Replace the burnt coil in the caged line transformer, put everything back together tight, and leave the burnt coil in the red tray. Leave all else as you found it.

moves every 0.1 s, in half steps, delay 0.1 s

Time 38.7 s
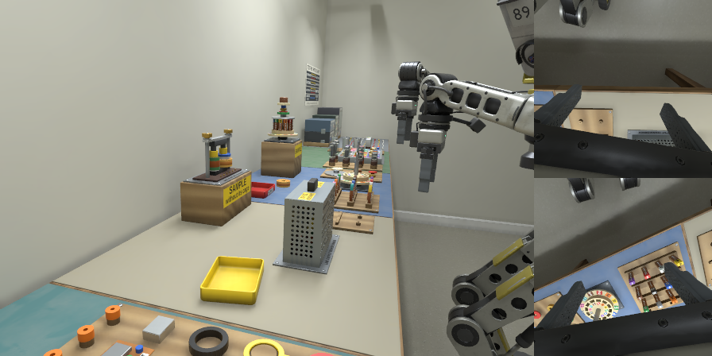C513 R612532538500600500449500414110e661490589 L592548448500600500449500414110e626510387

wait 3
L500502500502502498500
hold
L498502500502502498500
L498504500505504497500
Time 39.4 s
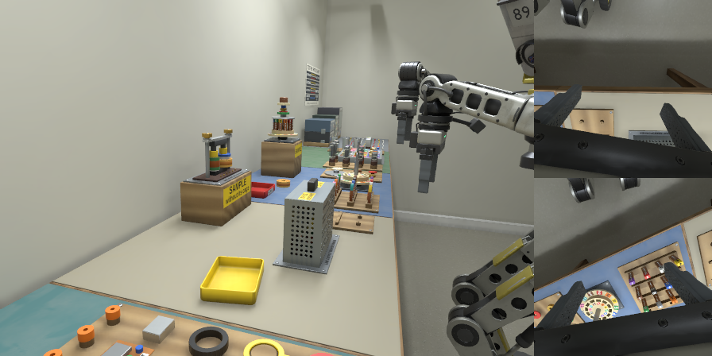C513 R612532538500600500449500414110e661490589 L592548448501600501448502415110e627511387

L498506502507504497500e504516501
L498506502507504497500
L497506504507506495500
L497508506509508495500e502518500
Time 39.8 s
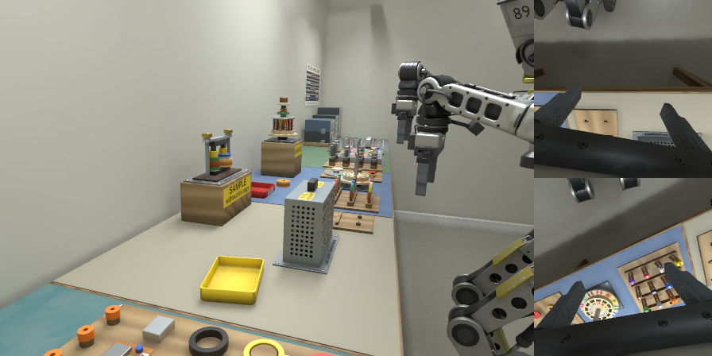C513 R612532538500600500449500414110e661489589 L592550449505600507444509418110e627513387

L497508508511510496500e502526502
L496508510511510496500e499524504
L496510512513512494500e502524502
L497512516515514494500e501528504
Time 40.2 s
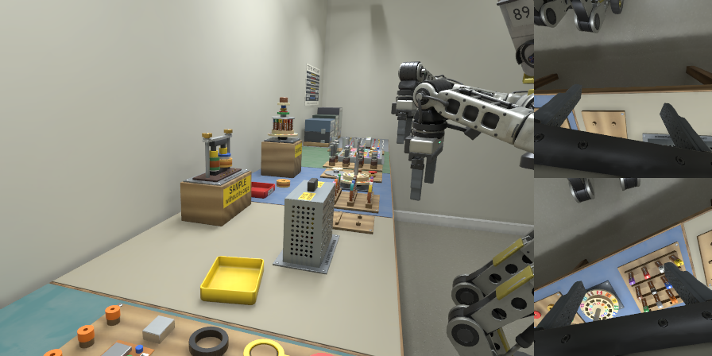C513 R612532538500600500449500414110e661490589 L591551451509598515439517423110e627519387

L497512520515516496500e494528511
L496512526515518496500e492528511
L495510530517518495500e487528516
L494510534519520495500e487530518
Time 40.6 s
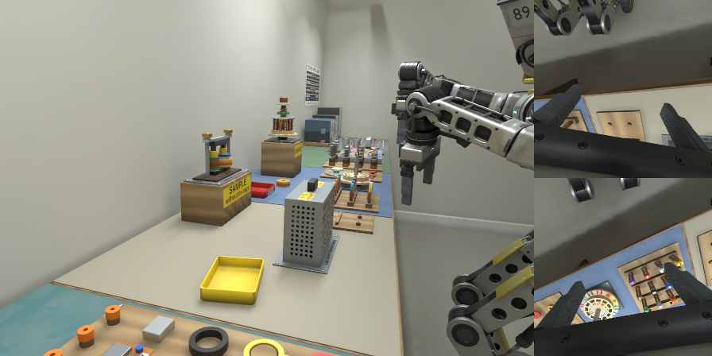C513 R612532538500600500449500414110e661490589 L590554456516596525430528435110e626525390

L494510537521524497500e485530520
L495508542520526499500e482530523
L496504548520528499500e477528529
L497502552520530501500e472524532
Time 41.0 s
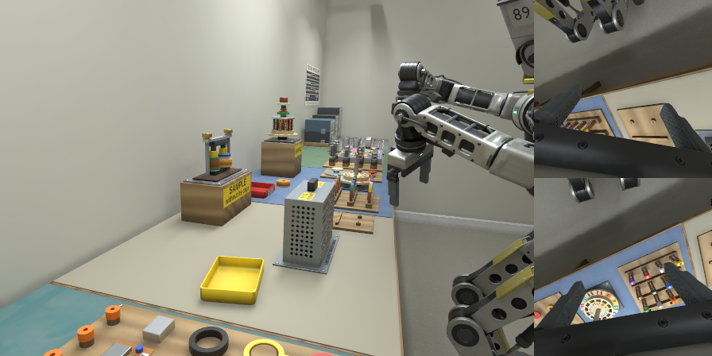C513 R612532538500600500449500414110e661490589 L589556467524590537418539458110e621531395

L497502556520530501500e470520534
L498498559520532503500e467516537
L498494560517534505500e465510541
L500492563517536505500e460504546
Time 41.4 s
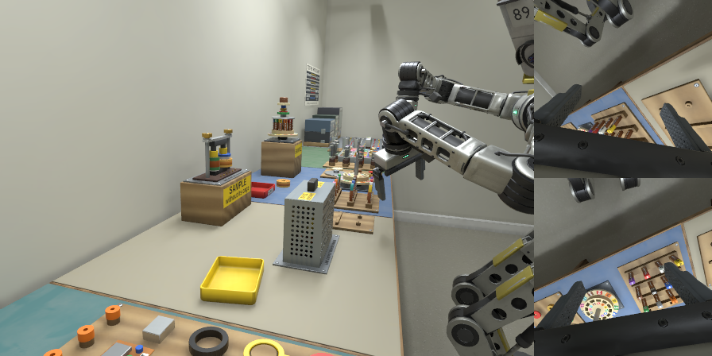C513 R612532538500600500449500414110e661490589 L589555478531585541411541483110e614535404

L499488565517536507500e460498544
L500486563514536511500e460492544
L502484561512538510500e460486546
L504482560512538512500e462480546
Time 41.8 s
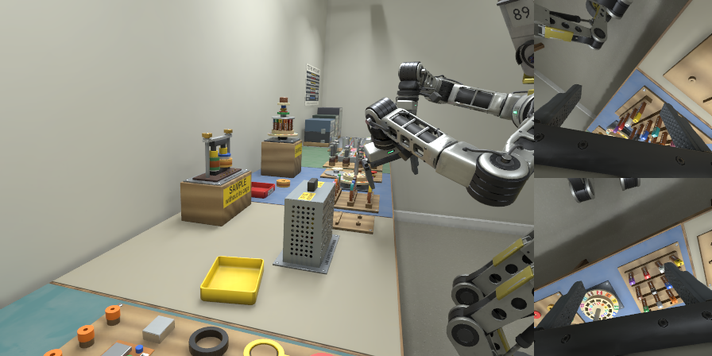C513 R612532538500600500449500414110e661490589 L589552494539583540408535518110e605533414

L503480555510538514500e464474547
L501478553508536513500e464466547
L500478549506536515500e466462545
L501478545503534517500e471458540
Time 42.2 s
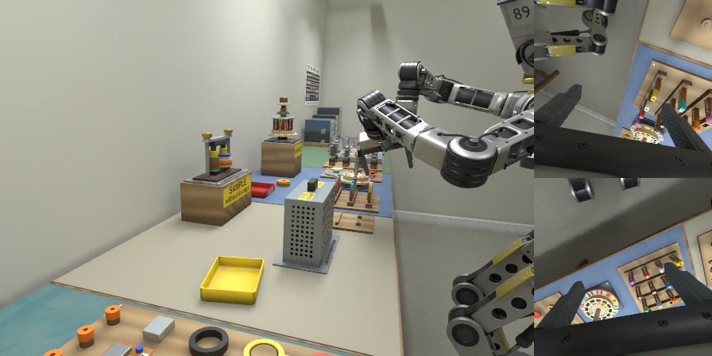C513 R612532538500600500449500414110e661490589 L589548504540585534413524543110e597526425

L497478540501532518500e473450540
L494478534501532518500e478448535
L493478529499530518500e482450534
L492478525497528520500e484444536
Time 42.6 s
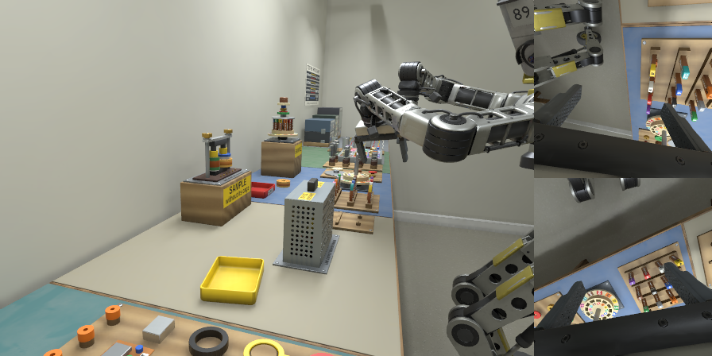C513 R612532538500600500449500414110e661490589 L588543512535590525423513563110e591515434

L488478520495526519500e489442529
Re500496500 L485476516495522517500e494442525
L484476511495520517500e496446524
L483476507495518519500e498446522
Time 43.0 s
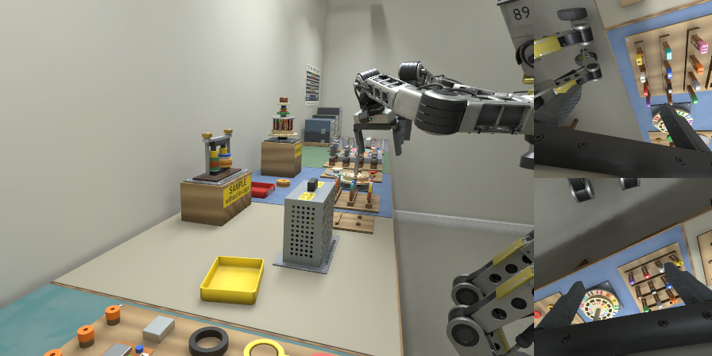C513 R612532538500600500449500414110e661489589 L585538516526595515435506576110e590502440

L481476505493516519500e504444515
L479476503493514517500e506450515
L478474500493512515500e506456515
L478476496493512515500e509454510
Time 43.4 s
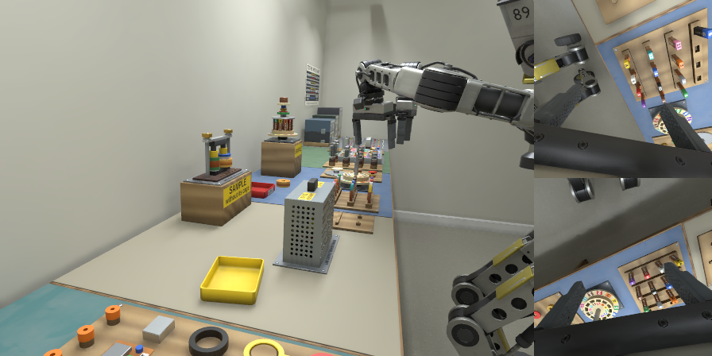C513 R612532538500600500449500414110e661489589 L580532516513599507445501583110e591491444

L481478495494510513500e509458508
L483478495494508511500e509466508
L485480495494506511500e509470508
L487482496494504509500e507476507
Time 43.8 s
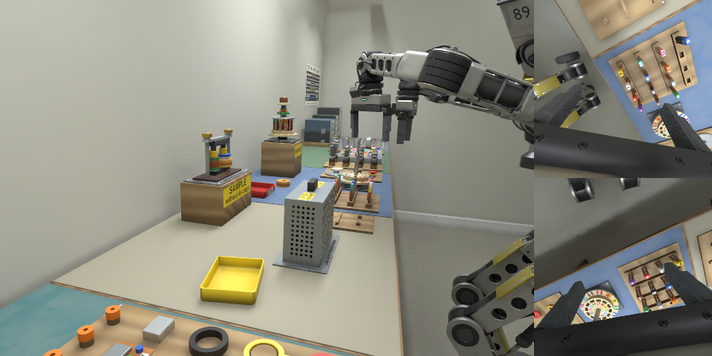C513 R612532538500600500449500414110e661490589 L576527515504600502449500586110e593483445

L488484496497504508500e508476503
L490488496497502506500e506482501
L492492497497502504500e504490503
L494496497e504492501
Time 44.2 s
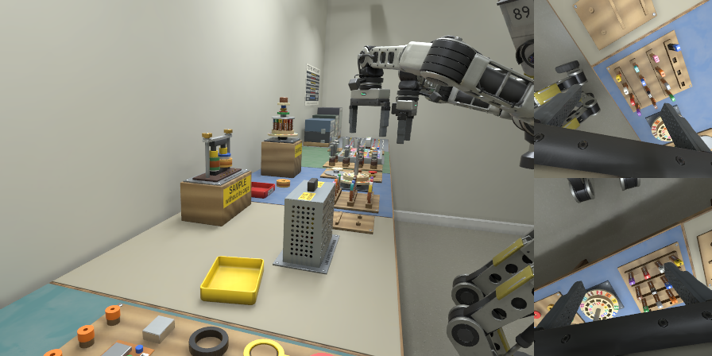C513 R612532538500600500449500414110e661489589 L574525515501600500451501587110e594479446

L498498500500500502500e502496498
hold
hold
hold
B500500501
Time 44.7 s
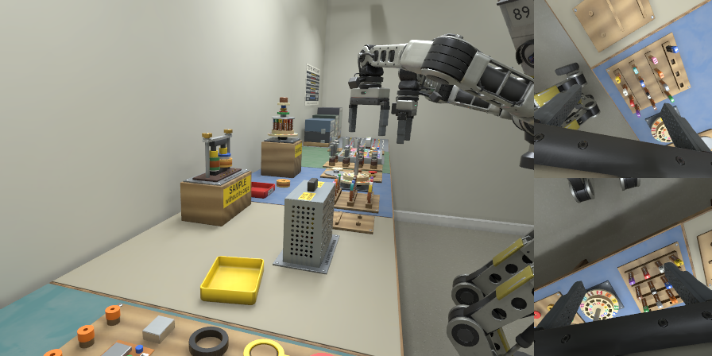C513 R612532538500600500449500414110e661489589 L574524515500600500451500587110e594478446

B500500506
B500500515
B500500525
L500500498 B500500534
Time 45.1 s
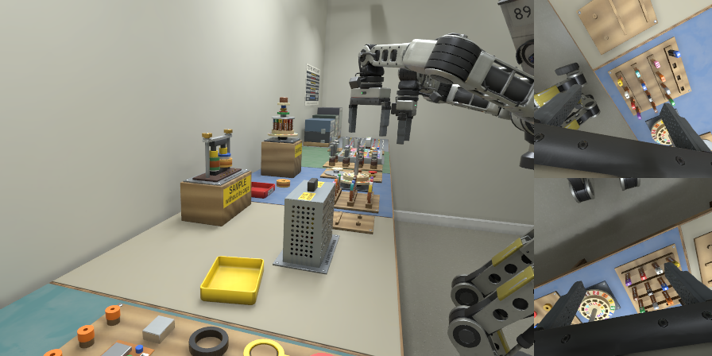C513 R610532532500600500454500411110e657489587 L573524507500600500446500584110e596479441

R500500498 L500500498 B500500543
B500500550
R498500498 L498500498 B500500557
B500500564
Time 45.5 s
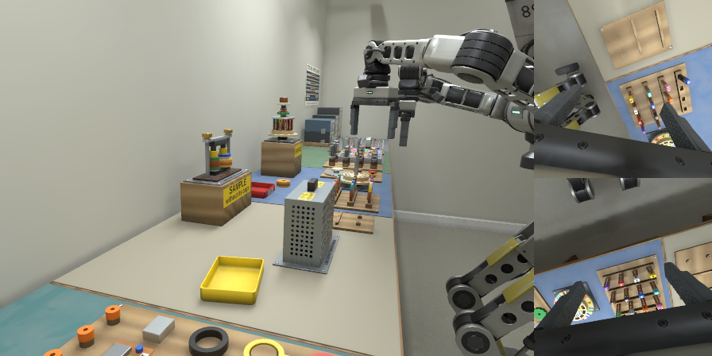C513 R604532517500600500469500405110e643489579 L572524486500600500433500574110e605479426

L500500498 B500500569
B500500573
B500500576
B500500578
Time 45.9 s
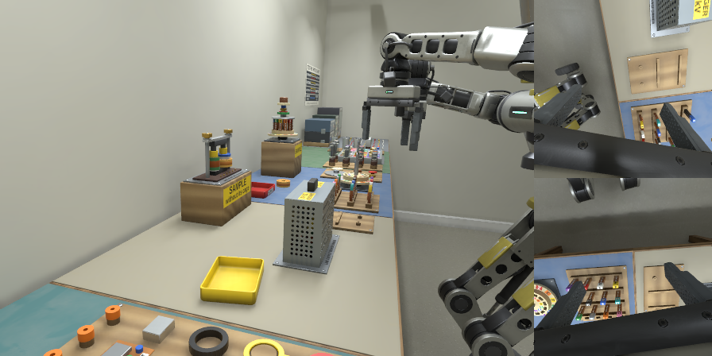C513 R601532493500600500491500400110e625489564 L578524456500600500418500557110e623479405

B500500579
B500500578
B500500577
B500500575
